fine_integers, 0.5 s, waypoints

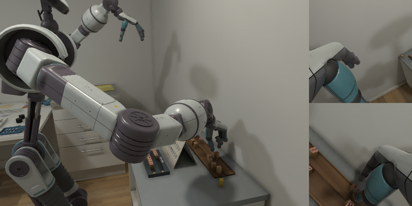R 780 -178 74, 3 1 -100, 96 28 3, 11, tips 22 36 153, 23 81 155, 9 54 93. L 480 462 584, 0 0 -100, -100 0 0, 119, tips 21 14 152, 30 -130 154, 6 -130 154. Base. Camera 278 -1091 619, 20 93 -30, 97 -22 -3
78021,-17806,7384,18707,25035,375,1091,2175,3616,15312,2295,8080,15526,866,5414,9260,47970,46213,58418,22184,-22220,41,11900,2136,1352,15193,2992,-12958,15360,575,-13010,15448,0,0,0

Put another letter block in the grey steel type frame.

78567,-17625,6383,18807,24941,364,1050,2212,3621,15312,2326,7997,15520,862,5407,9262,48016,46232,58365,22178,-22216,37,11900,2137,1352,15193,2992,-12959,15360,575,-13010,15448,-3,-15,0
